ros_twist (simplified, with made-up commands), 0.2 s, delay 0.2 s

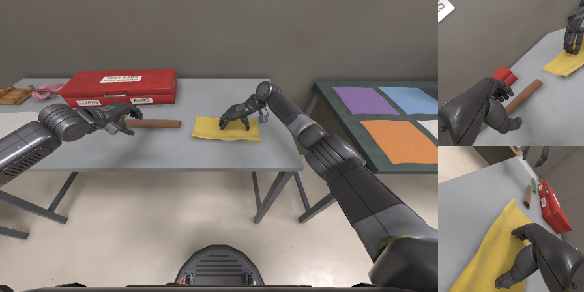R 624 -70 874, 14 0 -99, 8 100 1, 96, tips 15 -12 122, 21 106 124, 4 106 125, -13 107 122, -28 104 102. L 532 313 981, 33 -9 -94, -91 24 -34, 50, tips 15 -14 124, 21 -79 125, 4 -79 125, -12 -80 122, -28 -82 109. Base. Head 0 49. Camera 84 2 1397, 64 0 -77, 0 -100 0

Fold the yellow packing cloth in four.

right_twist: {linear: {x: 0.002, y: 0.000, z: -0.006}, angular: {x: 0.00, y: 0.00, z: 0.00}}
right_gripper: {position: 0.096}
right_thumb: {thumb_x: 0.000, thumb_y: 0.000, thumb_z: 0.000}
right_index: {index_x: 0.000, index_y: 0.000, index_z: 0.000}
right_middle: {middle_x: 0.000, middle_y: 0.000, middle_z: 0.000}
right_ring: {ring_x: 0.000, ring_y: 0.000, ring_z: 0.000}
right_little: {little_x: 0.000, little_y: 0.000, little_z: 0.000}
left_twist: {linear: {x: 0.000, y: 0.000, z: 0.000}, angular: {x: 0.00, y: 0.00, z: 0.00}}
left_gripper: {position: 0.050}
left_thumb: {thumb_x: 0.000, thumb_y: 0.000, thumb_z: 0.000}
left_index: {index_x: 0.000, index_y: 0.000, index_z: 0.000}
left_middle: {middle_x: 0.000, middle_y: 0.000, middle_z: 0.000}
left_ring: {ring_x: 0.000, ring_y: 0.000, ring_z: 0.000}
left_little: {little_x: 0.000, little_y: 0.000, little_z: 0.000}
cmd_vel: {linear: {x: 0.000, y: 0.000}, angular: {z: 0.00}}
head: {pan: 0.00, tilt: 0.00}
